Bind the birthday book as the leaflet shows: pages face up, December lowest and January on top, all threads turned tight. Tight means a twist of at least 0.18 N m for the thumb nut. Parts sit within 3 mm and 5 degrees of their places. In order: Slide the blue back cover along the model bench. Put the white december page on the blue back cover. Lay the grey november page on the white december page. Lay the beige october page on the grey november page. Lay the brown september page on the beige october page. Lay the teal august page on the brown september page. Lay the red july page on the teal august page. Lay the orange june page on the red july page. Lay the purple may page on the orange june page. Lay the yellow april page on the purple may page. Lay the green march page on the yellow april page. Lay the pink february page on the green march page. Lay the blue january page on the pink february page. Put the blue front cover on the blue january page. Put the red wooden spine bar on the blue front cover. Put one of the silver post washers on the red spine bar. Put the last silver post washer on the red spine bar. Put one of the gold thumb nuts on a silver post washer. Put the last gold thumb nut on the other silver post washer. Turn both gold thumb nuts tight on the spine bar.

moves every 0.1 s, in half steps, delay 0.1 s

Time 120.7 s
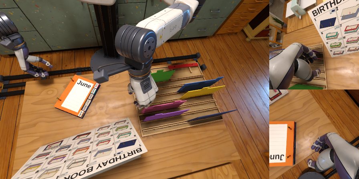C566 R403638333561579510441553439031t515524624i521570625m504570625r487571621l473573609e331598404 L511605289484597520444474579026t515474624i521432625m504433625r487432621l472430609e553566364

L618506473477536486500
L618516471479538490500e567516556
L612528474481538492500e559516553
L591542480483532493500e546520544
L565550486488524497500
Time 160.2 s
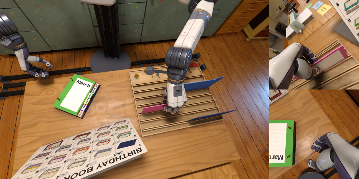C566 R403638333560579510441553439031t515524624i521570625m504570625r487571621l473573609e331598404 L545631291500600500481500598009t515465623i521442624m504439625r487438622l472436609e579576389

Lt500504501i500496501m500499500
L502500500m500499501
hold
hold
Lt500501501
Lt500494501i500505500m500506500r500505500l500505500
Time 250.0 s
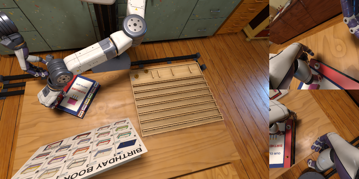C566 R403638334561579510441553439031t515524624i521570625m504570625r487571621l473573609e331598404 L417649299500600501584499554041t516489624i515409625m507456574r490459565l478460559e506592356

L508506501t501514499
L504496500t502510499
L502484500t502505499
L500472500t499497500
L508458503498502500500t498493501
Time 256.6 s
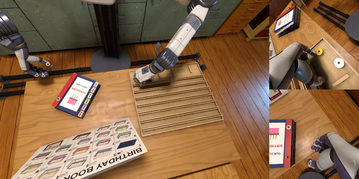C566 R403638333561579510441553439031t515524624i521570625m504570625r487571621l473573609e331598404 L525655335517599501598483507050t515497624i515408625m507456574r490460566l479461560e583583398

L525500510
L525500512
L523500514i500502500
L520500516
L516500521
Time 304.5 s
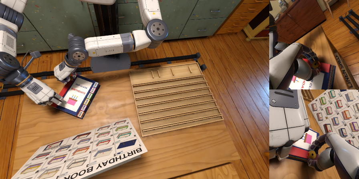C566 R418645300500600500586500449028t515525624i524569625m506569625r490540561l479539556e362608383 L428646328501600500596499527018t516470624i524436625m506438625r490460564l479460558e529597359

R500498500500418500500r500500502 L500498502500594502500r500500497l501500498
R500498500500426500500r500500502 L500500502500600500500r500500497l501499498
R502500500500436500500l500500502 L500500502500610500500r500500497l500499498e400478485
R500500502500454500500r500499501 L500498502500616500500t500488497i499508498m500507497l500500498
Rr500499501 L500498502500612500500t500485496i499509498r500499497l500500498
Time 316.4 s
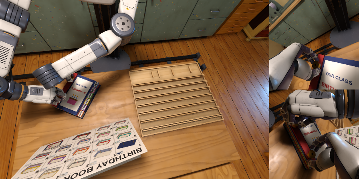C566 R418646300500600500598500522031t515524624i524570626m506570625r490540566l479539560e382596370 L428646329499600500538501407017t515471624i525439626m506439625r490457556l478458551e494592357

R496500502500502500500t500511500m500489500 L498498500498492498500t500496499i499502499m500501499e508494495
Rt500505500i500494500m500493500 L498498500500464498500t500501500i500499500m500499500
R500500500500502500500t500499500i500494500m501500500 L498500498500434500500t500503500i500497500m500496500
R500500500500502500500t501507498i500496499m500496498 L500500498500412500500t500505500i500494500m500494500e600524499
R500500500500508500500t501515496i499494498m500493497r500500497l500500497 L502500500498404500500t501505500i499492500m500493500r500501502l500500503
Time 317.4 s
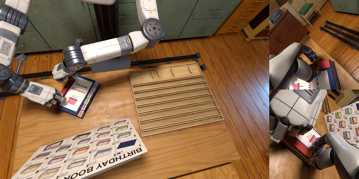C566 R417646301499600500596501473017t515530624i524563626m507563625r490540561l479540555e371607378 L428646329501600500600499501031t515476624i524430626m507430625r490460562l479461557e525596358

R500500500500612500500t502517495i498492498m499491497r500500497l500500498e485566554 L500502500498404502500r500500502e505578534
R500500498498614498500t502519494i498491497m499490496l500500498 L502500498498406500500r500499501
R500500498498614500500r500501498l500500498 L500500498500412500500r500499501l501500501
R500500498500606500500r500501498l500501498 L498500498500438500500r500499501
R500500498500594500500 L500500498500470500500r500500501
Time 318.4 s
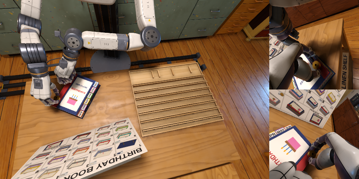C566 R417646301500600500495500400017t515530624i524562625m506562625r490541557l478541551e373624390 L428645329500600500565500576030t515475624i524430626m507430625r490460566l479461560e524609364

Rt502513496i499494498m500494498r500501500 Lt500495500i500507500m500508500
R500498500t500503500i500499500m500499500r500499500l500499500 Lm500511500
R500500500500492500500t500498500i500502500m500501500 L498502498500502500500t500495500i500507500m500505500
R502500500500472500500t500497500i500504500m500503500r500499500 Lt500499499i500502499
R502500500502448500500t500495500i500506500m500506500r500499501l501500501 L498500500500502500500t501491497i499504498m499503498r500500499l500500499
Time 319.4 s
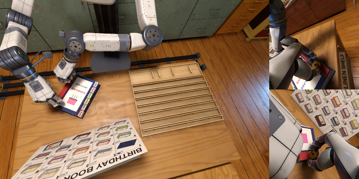C566 R417646301499600500566501425031t515524625i524569626m506570625r490540562l478540556e365619388 L428646329501600500581499558018t515471624i523439625m506438625r490460563l479461557e526608364

R502500500500418498500t500501500r500500502 L500500500500594500500t500486496i499506498m500506498r500500497l500500498e502432472
R500500500500420498500r500500502 L500500498500592500500t501483495i499507498m500507497r500500497l500500498
R500502502500418500500r500500502l500500501 L500500500502592500500i499508497l500500498
R502500500500418500500r500500502 L500500500502598500500r500499498l500499498
R502500498500428500500 L500500500502606500500
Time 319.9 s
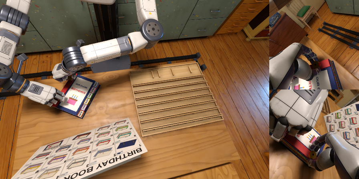C566 R418646301500600500599500489030t515524625i524569626m506570625r490540565l479539559e371608379 L428646329501600499598499479017t516471624i523439625m506438625r490460558l479461553e524597359

R500498500500444500500 L498500500502614500500l500499499
R498500500500466500500 L498500502502616500500t499483495r499499499l500499499
R498500500 L498500502502604500500
L498498502502564498500
L498498502502526498500r500498499l500499499
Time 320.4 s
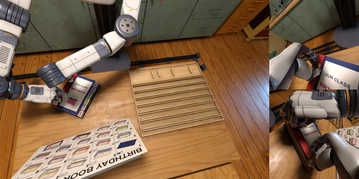C566 R418646301500600500597500523030t515524625i524569626m506570625r490540566l478539560e382597371 L428646329499600500542500409017t516470624i524438625m506438625r490459557l478459552e498593357

hold
Lt499486496i499507498m500506498
Rt500503500i500498500m500498500 Lt499490497i499505499m500505498
R498500500t500502500i500494500m500489500 Lt500495498i500502499m500502499e504490498
R496500498500502500500m500495500 L496500500500498500500t501500500i500499500m500500499
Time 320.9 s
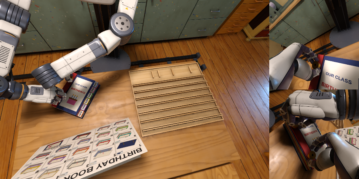C566 R418646301500600500597500522028t515525625i524568626m506568626r490540566l478539560e382597371 L428646329500600500538500407018t515471624i524439625m506438625r490457556l478458551e493592357

R496500496i500494500m500494500 L496500498498476500500t501501500i500497500m500498500
R498500498500504500500t500503499i499499499m500499499 L496500500498446500500t500504500i500496500m500496500e566512492
Rt501510498i499497499m500495498r500500499l500500499 L500500500500420500500i500496500m500496500
R500500500500504500500t501516496i499494498m500492497r500500497l501500497 L502500500500404500500m500497500
R500500498500522500500t502519494i499491497m500490496 L502500498500398502500i500498500m500498500r500501502l500501501
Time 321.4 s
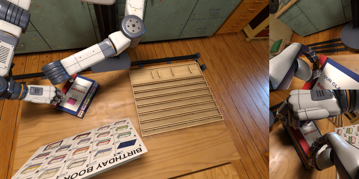C566 R417646300500600500598500520019t515528624i524563625m506562625r490540565l478539559e381597371 L427646329501600499572499430027t515475624i524434625m506433625r490457556l478458551e504593356

R500500498500552500500r500500497l501501497 L502500500500398502500i500498500m500498500r500502506l501502505e597504507
R500500500500578500500i498491498m499490496r500500497l501501497 L500500500500402502500r500501505l500501504
R498500500500592500500r500500497 L498500500498406502500r500501503l501502504
R500500500500602500500r500500497l500500498 L498500500498410502500r500500502l501502503e538528517
R500500500500608500500i499491497m500490496r500500497l500500498 L500500500500408502500r500500502l501501503e518562526
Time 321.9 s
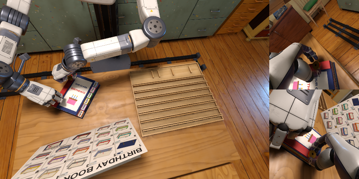C566 R417646300499600500593501464017t515529624i524562626m506561625r490540560l479540554e370609380 L427646328501600499600499509029t515476624i524431625m506431625r490459561l478461556e526594358

R500500500500610500500 L502502500500404502500i500499500r500500502
R500500500500612498500t501518495r500501498l500501498e503542532 L502500498498408500500r500500502
R500500500500610498500 L500500498498422500500r500500502l500500502
R500500500500600500500 L500500498500452500500
R500500500500582502500r499501499l500501499 Lr500501501
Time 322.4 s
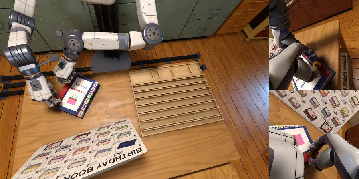C566 R417646300501600500524500403017t515529624i524561625m506561625r491541557l479541552e366621390 L427646328500600499567501574030t515476624i524430625m506431625r490459565l479461559e526604362

R500500500500548502500 Lr500501501
hold
Rt502513496i499495498m500493497r500502499
hold
Rt502512497
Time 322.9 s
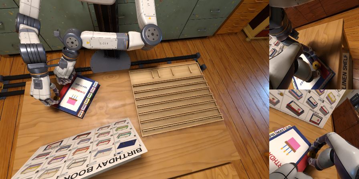C566 R417646300500600500495500400018t515529624i524561625m506562625r490542556l478542551e372623389 L427646328500600500565500576030t515476624i524430625m506431625r490460566l479461560e525605362

Rt500506499i499498500m500496499r500499500 Lt500490500i500511500m500510500
R500498500500498500500t499500500i500500501m499500500 L500500500500502500500t500496500i500501500m500501500l500500499
R502500502500484500500t500498500i500502500m500502500 Lt500501500i500503500m500503500l500499500
R502500502500464500500t500496500i500504500m500504500 L500500500500502500500t500499500i500503500m500502500
R500500500500438500500t500495499i500507499m500507499r500499502l500499502 L498502500500504498500t501492498i499506499m500505499r500500499l500500499
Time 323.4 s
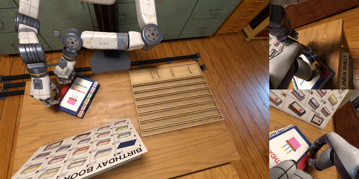C566 R417646300500600500502500400022t514527624i524563626m506564626r490542556l478542551e371623389 L427646328500600500565500576024t515474624i524435625m506435625r490460566l478461559e525605362

R500500500500416500500t500498500m500507499r500499506l500499503 Lt501484496i499507498m500507498r500500497l501500497
R500500500500404500500m500504500l500498506 L500500500500528500500t502480494i498508497m500507497
R500500500500400498500m500501500 L500500500500566500500r500500497l501499497
R500500498502406498500t501501500m500499500r500500502l500500503 L500500500500592500500t502482495r500500497e525448484
R500500498500416498500i499500501r500500502l501500502 L500500500502592502500i499508498l500500498e508432475
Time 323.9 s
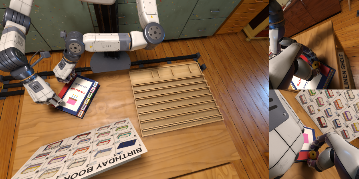C566 R417646301499600500571501429031t514524624i524570625m506570625r490541562l478539557e364617388 L427646329501600499585499552017t516471624i523438625m506439624r490460562l479460556e527603362

R502500500500422498500r500500502 L500500500502588502500t501483495r500500497l500500498
R500500502500422498500r500500502 L500500500502590500500l500500498
R500498500500420500500r500500502l500500501 L498500500500592500500t500483495i499509497r500499497l500499498
R500500500500422500500l500500501 L500500500500598500500
R502500500500432500500 L500500502500606500500t499483495l500499498
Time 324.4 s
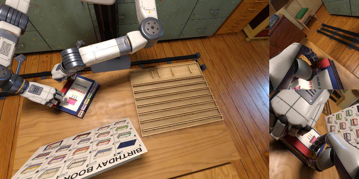C566 R418646300500600500600500492030t515524624i523570626m506570625r490541565l479539559e371607378 L427646329501600499597499475017t516470624i524438625m506439624r490460558l479459553e523595357

R500500500500448500500 L500500502502614500500r500499499
R500498500500472500500 L500500502502616500500e371470497
L500500502500598500500
L500500502500556498500m500507497r499499499l500499499
R498502502500500502500 L500500502
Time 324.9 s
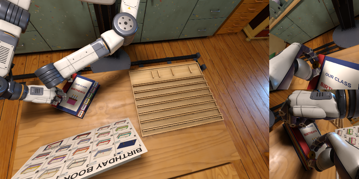C566 R418646300501600500598499522030t515524624i523570626m506570625r490541566l479539559e382596370 L427646329499600500541500409017t515470624i524438625m506438624r490459557l478459551e496591356

hold
R502500500
hold
Rt500503500i500495499m500497500 Lt501486496i498507498m499506498r500499500
R498500500t500510500i500494499m500489500 L500500500t500494498i499503499m500503499
R496500498500502500500i500494500m500490500 L498500500500496500500t500501500i500499500m500499500r500501500
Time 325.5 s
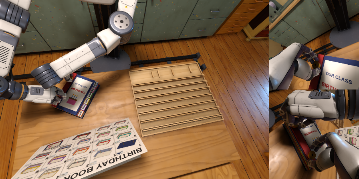C566 R418646301500600500597500522029t515525624i523569626m506569625r490541566l479539559e382596370 L427646329500600500538500408017t515470624i524438625m506438624r490458556l478458551e493590357

R496500498t500498500i500496500m500495500 L496500500498470500500t500503500i501497500m501497500r500501500
R498500498500504500500i500496500m500500499 L498500500498440500500t500504500i500495500m500495500
Rt500508498i500498499m500495498 L502500498500416500500i500496500e600520495
R498502500500504500500t501517496i499495498m499492497r500500498l500500498 L502500498500404502500
R498500500500528500500t502522494i499492497m499489496r500500497 L500500500500398502500i500499500m500498500r500501502l500502502
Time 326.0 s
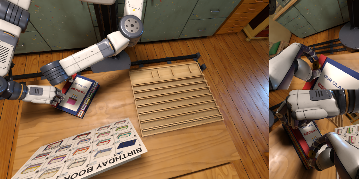C566 R417646300500600500598500520020t515527624i524563626m507562625r490541566l479539559e381597371 L427646329501600499568499427027t515475624i524433625m506434625r490458556l478458551e505593356

R500500500500558500500t502515496i499493498m499492497l501500497 L498502500500396502500i500499500r500501503l500501503e595502508
R498500500500582500500t502513496i499494498m500493497r500500497 L498500500500402502500i500499500m500498500r500501507l501502506
R498500500500594498500t502515496i499493498m500492497r500500497l501501498 L500498500498408502500i500499500l500500504e557498509
R500500500500604498500t502517495i498492498m500491496l501501498 L500500502498410502500r500500504l500500502e536536519
R502502500500608500500t502519494i498491497m500490496r500500497l500500498e475562554 L498500502500408502500r500500502l500500502e513570529
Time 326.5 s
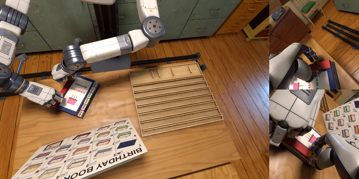C566 R417646300499600501595501469017t515530624i524563625m506561625r490541561l479540556e369609380 L427646328501600500600499505029t515476624i524431625m506431625r490460562l478460556e526594358

R500502500500610500500l500500498 L500500498500406502500r500500502
R500500500500612500500r500501497l500500498e517548531 L500500496498410500500r500500502
R500500500498606500500l500501498 L500500496498428500500l501500501e475528508
R502500500498598500500 L500500500500460500500r500500501
R502500498500576500500r499501499l500501499 L502500500500486498500
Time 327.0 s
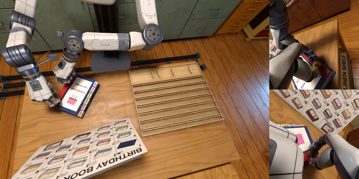C566 R417646300500600500529500404017t514530624i523563625m507561625r490541557l479540552e368622390 L427646328500600499569501572030t515476624i524431625m506431625r490460565l478460558e525606362

R502500498500542500500 L502502500l500501501
hold
Rt503519494i499492498r500501499
hold
Rt503516495i499493498m499492496 Lt500497500i500503500m500502500
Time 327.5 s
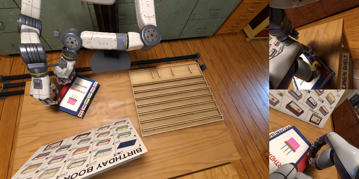C566 R417646300501600499495499400017t514530624i523563625m507561625r490542556l478541551e373625390 L427646328500600499564500576030t515476624i524431625m506431625r490460566l478461559e524607363

Rt501507498i499497499m500496498 Lt500494500i500505500m500505500
R502500500502496500500t500499500i500501500m500501500r500499500 L500500498500502500500t500494499i499502500m500502500r500500499
R502500500502480500500t500497500i500503500m500503500 Lt500501500i500504500m500504500r500500501
R502500500500460500500t500496500i500505500m500505500 L500500498500504500500i500504500m500504500r500500501
R502502500500434500500t500495500i500506500m500508500r500499502l500500502 Lr500500501
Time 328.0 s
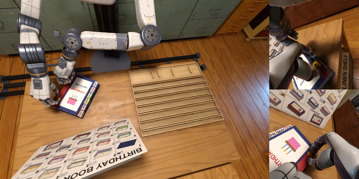C566 R417646300500600500500500400021t514528624i524565625m506563626r490542556l478541551e372624390 L427646328501600499565500576023t515473624i524435625m506434625r490460566l478461559e524607363

R500502500500412500500t500497500i500503500m500507500r500499506l500499503 L500500500500506500500i500504500m500504500
R500500500500402500500m500503500 L500500500502534500500t500497500i500501500m500500501r500500499
R500500500500402498500l501498505 L500502502502572500500t501490498i499503499m500503499r500500498l501500499
R500498500500406498500m500499500r500500502 L502500500500594500500t501483496i499506498m500506497r500500497l501500497e521458486
R500498498500412498500t501500500r500500502l500500503 L502500500500598500500t500482495i498508497m500508496r500500497
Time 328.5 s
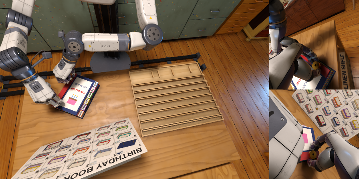C566 R417646300499600501567501426031t514524624i524569625m507570625r490541562l478540555e365618387 L427646329501600500582499557019t516473624i524439625m506438625r490460566l479461559e527604362

R500500500500416498500r500500502l500500502 L502500498500596500500t500483495i498510497m499509496r500500497l501500497
R500500500500418500500r500500502 L500500498502596502500r500500497
R500500500500418500500r500500502 L500500498502598502500t499483495r500500497l500500498
R502500498500424500500 L500500498502606500500r500500497l500500498e418482485
R500502500500436500500 L500500498500612500500
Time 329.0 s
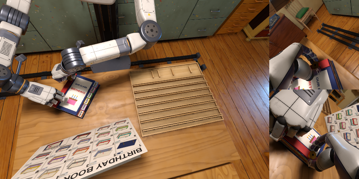C566 R418646300500600500600500491030t515524624i524569625m506570625r490541565l479539559e374606376 L427646329501600500597499476017t517471624i523440625m506439625r490460561l479461555e520599359

R500500500500460500500 L500500498500616500500r500499497l500499498
R498500500500482500500 L500500502502612500500e373458497
L500498502502576500500
L498498500502534500500t499483495i499509497r500499498l500499499
L500498502500508498500
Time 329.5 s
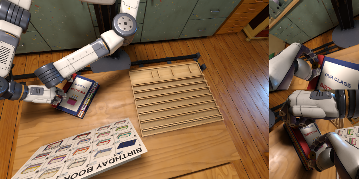C566 R418646300501600500597499523030t515524624i524569625m506570625r490541566l479539559e383597370 L427646329500600500542500409017t516471624i523440625m505439625r490459558l479460552e495591356

L500498502
Lt499483495i499508497r499498499l500499499
R498500500t500510500i500491500m500490500 L498498500t500489497i499505498m500505498r500499500
R498500496500502500500t500503500i500499500m500498500 L496498498500498500500t500498500i500501500m500501500r500501500l500500501e496492498
R495500494500504500500t501510498i500496499m500496498r500500498l500500499 L496500498500484500500t500502500i500498500m500498500l500501501e512494495
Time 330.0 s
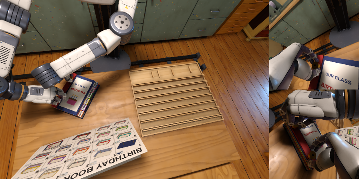C566 R418646300500600500597500523027t515526624i524567625m507568626r490541566l479539559e383597370 L427646329501600500538499408017t515471624i524440625m505439625r490457556l478458551e493591357

Rt501514495i499496498m499496497r500500497l501500497 L496500498500456500500t500503500i500496500m500496500r500501500
R500500498500502500500t501517494i499493498m499493497r500500497 L498500498500428500500t500505500i500492500m500494500r500500502l500501501
R502498500500502500500t501516495i499493498m500492497r500500497l501501497 L502500498498410502500i500492500m500494500r500500504e608518496
R504498500500514500500m500493498r500500497 L502500500498400502500t500501500i500495500r500501503l501501505
R502498500500544500500i499493498l500500498 L502500500500396502500m501498500r500501506
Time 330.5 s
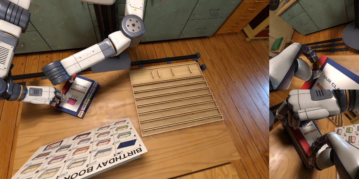C566 R417646300500600500598500520017t516531623i524564624m506564624r490540562l479539556e383596370 L426646328501600499574498433029t515477625i524432625m505432625r490459558l478460552e507592356

R500498500500570500500r500500497l500500498 L500500502500400502500
R498500502500588500500l500500498 L500500500498406502500t500499500r500500504l500500502e567484504
R498500502500596500500 L500500502498412502500l500500502e551488506
R500500500500600500500m500493497r500501498l500501498 L500500502500414502500r500500502e527528514
R500500500500600500500e484558548 L500500502500414502500e508560521
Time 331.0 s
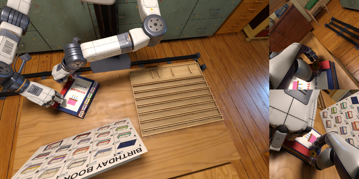C566 R417646300500600500592501462017t515532623i524564624m506564625r490540559l479540553e368611381 L427646328501600499599499512030t515476624i524431625m506430625r490460565l478460558e527591357

R498500500500606500500 L500500498500412502500l500500501
R498500500500612500500r499501499l500501499e525550530 L500500496500412500500
R498498500498608500500 L498500498498434500500
R498498500498596500500 L498500500498468500500
R498498500500566502500r500501499
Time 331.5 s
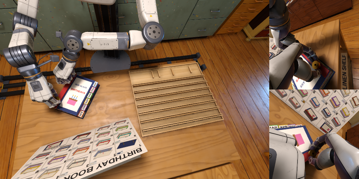C566 R417646300501600500525500403017t516532623i524564625m506564624r490542557l478542551e370624390 L427646328500600500567500574030t515476625i524431625m506430625r490460566l478460559e526602361

R500498498500532502500
R500498498
hold
hold
R500498498502498500500t501510497i499495499m500495498 L500500498t500492500i500507500m500507500
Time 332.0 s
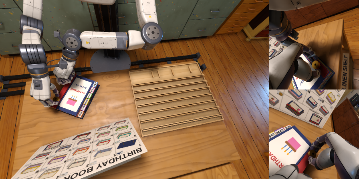C566 R417646300500600500495500400017t516532624i524564624m506564624r490543556l478542551e375625390 L426646328500600499565501576030t515476625i524431625m506430625r490460566l478460559e525602361

R500498498502494500500t500503500i500499500m500499500 L498500496t500497500i500501500m500501500
R500498498500476500500t500499500i500501500m500501500 L498500496500502498500t500491498i500503499m500503499r500499499l501500499
R500500498500454500500t500497500i500504500m500504500 L500500498500504498500t500500499i500505500m500505500r499500500l501500500
R500500500500428500500 L500500500500504500500i500504501m500504501
R502502500500410500500i500502500 L500500498500510500500t500501500i500503500m500504500r500500501
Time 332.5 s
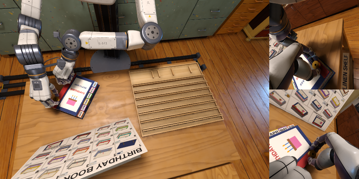C566 R417646299500600500511500401021t516529624i524565625m506566625r490543556l478542551e372624390 L426646328501600499566500575021t515472624i524435625m506435625r490460565l479460559e524602360

R500500500500402498500t500498500r500499501l500499501 L500502500502542500500t500494499i499501499m500500499
R500500500500404498500 L500502502502578500500t501487497i499503498m500503498r500500497l500500498e523454488
R502500500500412498500r500499502 L500500504502592500500t501485496i499504498m500504498e516426478
R502500500500422498500t500498500i500501500r500499504l501499504 L502498500500588502500t501486496i499506498m500506497l501500497e502426478
R500500502500426498500m500501501r500499503l501499503 L500498500500582502500t501485496i499507498m499508497r500500497
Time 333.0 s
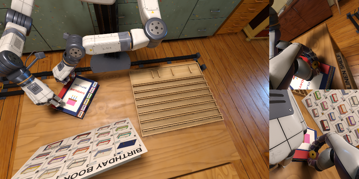C566 R417646299499600500579500439026t516526624i524567625m506568624r490541557l478541552e367616385 L426646328501600500592499539018t516470624i523437625m506436625r490460564l479460558e528593358

R498500502500426500500 L500498500500584500500l501499498
R502500500500424500500t499499500r500500502l500500502 L500498502502588500500t499484495i499508498m500508497r500500497l500500498
R502500500500426500500 L500500502502596500500r500500497l500500498e429510494
R500500500500434500500i500501501r500500502 L500500502502606500500
R498498502500450500500r500500502l500500502 L500498504500614500500r500499497l500499498
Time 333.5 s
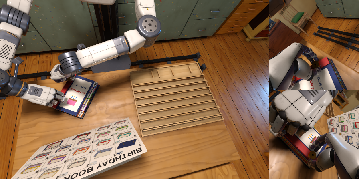C566 R418646299500600500600500500029t515524624i524568625m506569625r490541561l478540556e377603374 L427646328501600500594499465017t516469624i524437625m506437625r490460560l479460554e518591356

R500498502500474500500r500500502 L500500504500616500500
R500500500500492502500r500500502 L500498504500594500500
Rr500500502l501500501 L498498504500550498500r500499499l500499498
R500500500r500500502l501500501 L500498502500516498500
hold
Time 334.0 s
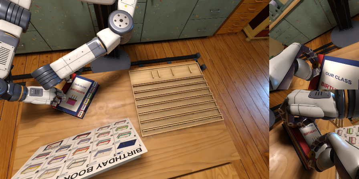C566 R417646299500600500597500523030t515524624i524569626m506569625r490540564l478540558e384595370 L426646328500600500539500408017t515469624i524438625m506437625r490459557l478459552e492589356

Rl500499501 Lr499499499
hold
hold
hold
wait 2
R498500502t500510501i500494500m500495500 L500498500500498500500t500491498i499504499m500505499r500499500
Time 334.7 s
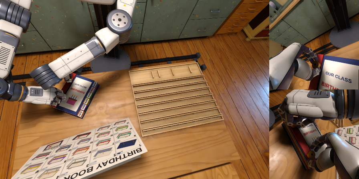C566 R417646299500600500597500522030t515524624i524569626m506569625r490540566l478539559e384595370 L427646328500600500538500408017t515469624i524438625m506436625r490458556l478458551e492589357

R494500503500502500500 L498498500500492500500t500499500i500501500m500501500r500500499
Rt500504500i500494500m500495500 L498498500500464500500t500502500i500498500m500498500r500501500e545502492
R500500502500504500500t501497499i500494500m500495500 L498498500498434500500t500504500i500496500m500496500r500501500
Rt501507498i499497499m500498499 L500500498498412500500m500496500
R500500500500508500500t502517496i499495498m500497498r500500498l501501498 L500500500500404502500i500498500r500499500e608512498
